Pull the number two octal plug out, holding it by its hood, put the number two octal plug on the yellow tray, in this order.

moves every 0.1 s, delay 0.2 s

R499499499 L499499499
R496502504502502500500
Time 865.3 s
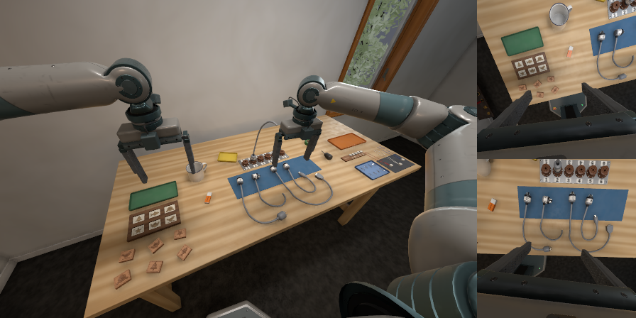C541 R550605365500600500596500527128e626549328 L447590333500600500596500527128e372524292

R490508512505505499500
R482515522509509498500
R475520531512512498492
R471522536513514498500
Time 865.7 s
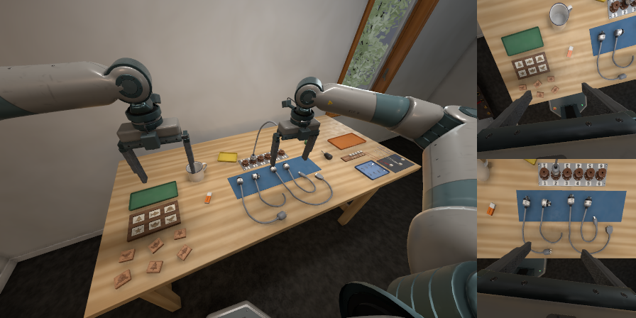C541 R548608370501600505598498522128e623550331 L447590333500600500596500527128e372524292

R470523537514515498490
R469523537515515498500
R469522537515515498488
R468521537516515498500e458510523
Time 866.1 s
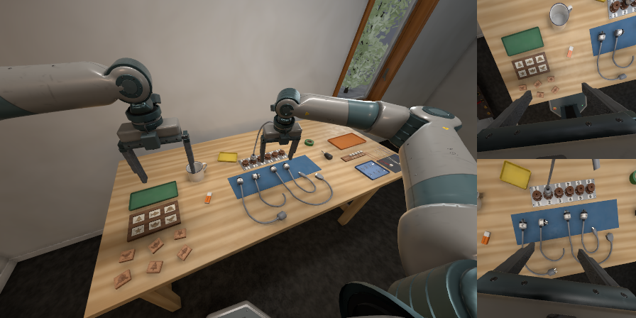C541 R538617383506598520600493503110e613554339 L447590333500600500596500527128e372524292

R468522537516515498490
R469522538516515498500
R471522537515515498491
R473523537515515498500
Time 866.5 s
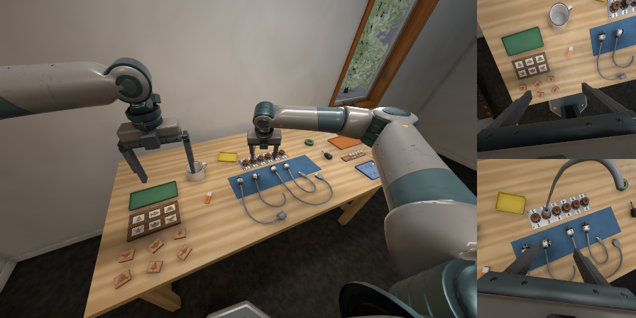C541 R526625397514592535598491483088e598557347 L447590333500600500596500527128e372524292

R474524538515515498496
R477525538516515498500
R480527539516515498500
R484526536515514498500
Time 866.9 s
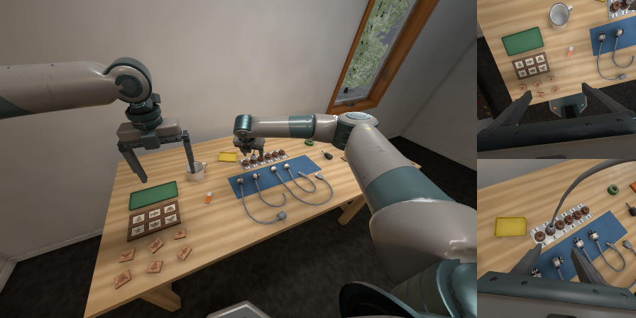C541 R517634411525585547593493463075e580564352 L447590332500600500596500527128e372524292

R489524532513513498500
R494520525510510498500
R498516519508508499500 L501499498
R500510512506505499500
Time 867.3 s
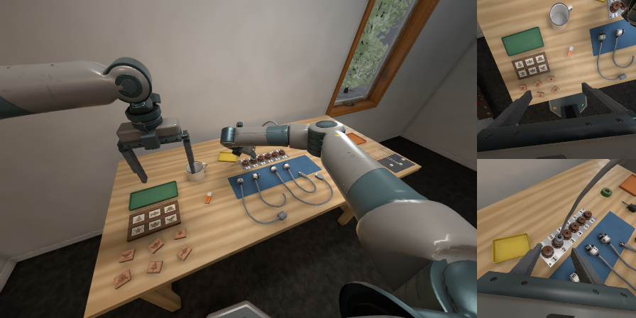C541 R513643423536576554585498447075e565572353 L447590332500600500596500527128e373524292

hold
hold
hold
hold
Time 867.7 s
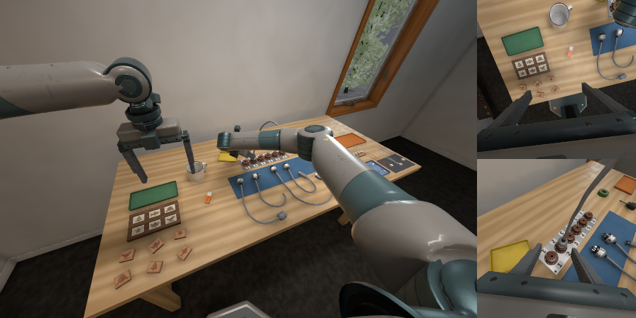C541 R512646426539573556582500443075e561574353 L447590332500600500596500527128e373524292

hold
hold
R501498498
hold
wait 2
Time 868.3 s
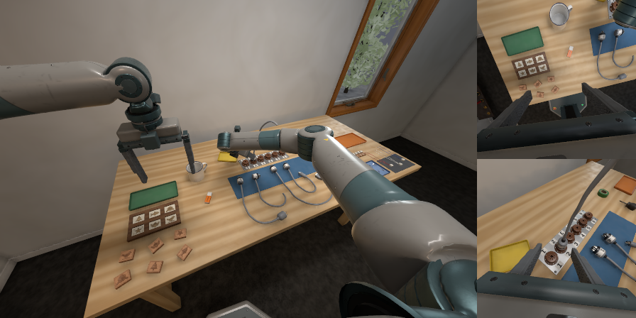C541 R513646426539573556583500444075e561574353 L447590332500600500596500527128e373524292

R510506503500500500486
R520514507500500500473
R525520510
R521519511
R515516510
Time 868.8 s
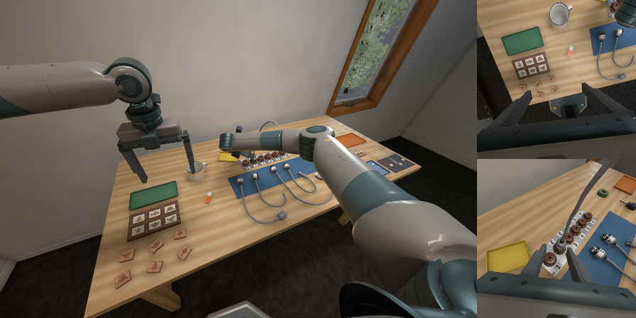C541 R517649428539573556582500443048e564576353 L447590332500600500596500527128e373524292

R511512509
R506509506
R504505504
hold
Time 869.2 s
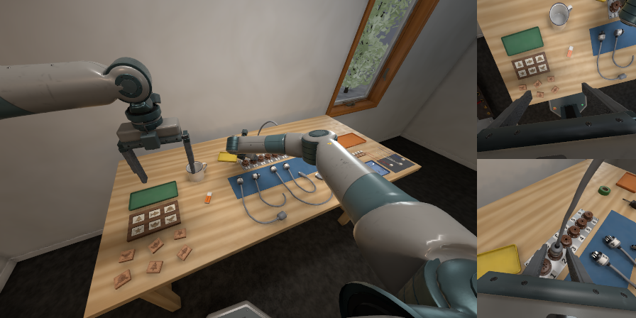C541 R522655431539573556582500443048e565578352 L447590332500600500596500527128e372524292

hold
hold
R500498499500500500460
R500498499500500500460
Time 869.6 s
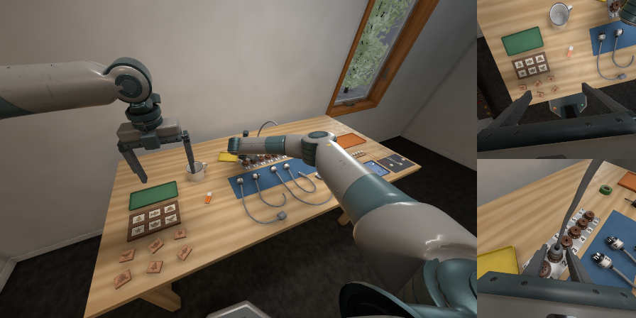C541 R523656432539573556583500444048e565579352 L447590332500600500596500527128e372524292

R500499499500500500464
hold
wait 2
R501494499
R501490499
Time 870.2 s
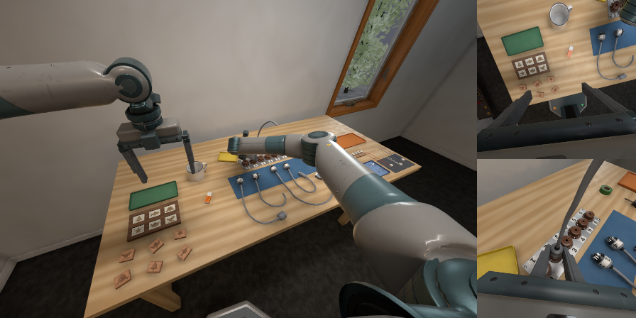C541 R523656432539573556583500444030e565579352 L447590332500600500596500527128e373524292

R501483499
R500477499
R500468498
R500462498
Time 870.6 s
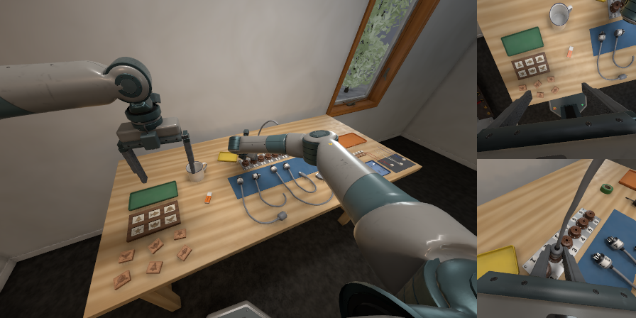C542 R523655431538575555583499444030e567577351 L447590332500600499596500527128e373524290

R500468498
R500482499
R500489501
hold
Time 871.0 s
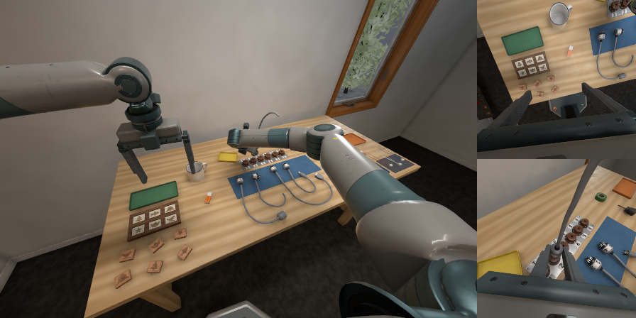C541 R523644433539573556583500444030e568572353 L447590332500600500596500527128e372524293

hold
hold
hold
R500499499
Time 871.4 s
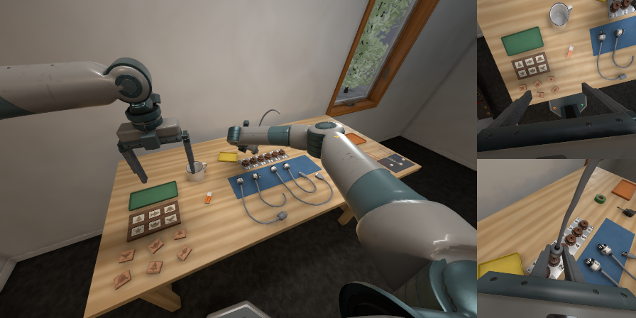C541 R523643432539573556583500444030e568571353 L447590332500600500596500527128e372524292

hold
hold
hold
hold
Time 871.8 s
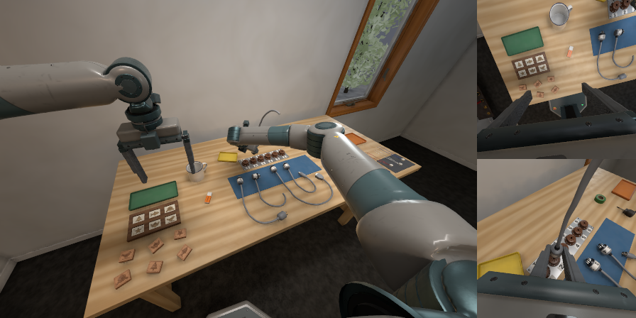C541 R523643432539573556583500444030e568571353 L447590332500600500596500527128e372524292

hold
hold
R500495499502503503500
R499490499503507507500
R497485499505511511500
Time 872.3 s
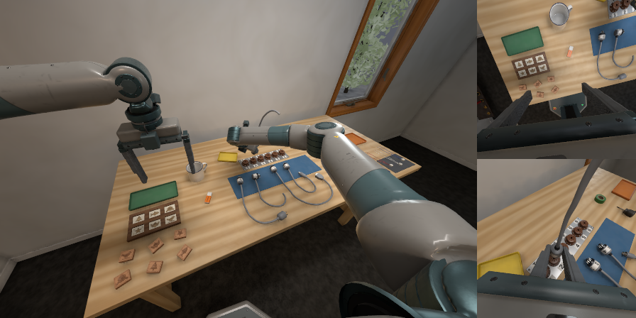C541 R523643432539573556583500444030e568571353 L447590332500600500596500527128e372524292

R495482500506514514500
R494481500507516515500
R494480500507517515500
R493481500507517515500
